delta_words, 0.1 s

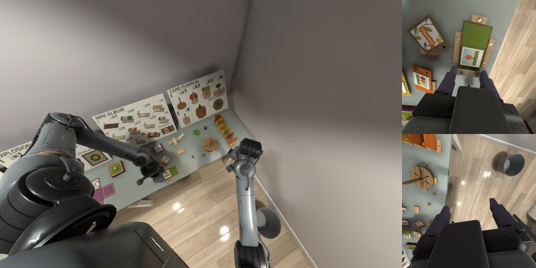R 183 697 180, 0 100 0, 79 0 -62, 94. L -251 886 146, 0 100 0, 46 0 -89, 55. Base. Camera 923, 0 90 44, 100 0 0

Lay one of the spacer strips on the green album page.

R right 0 L down 5 near 1 tipaway 0 close 11 B500500500
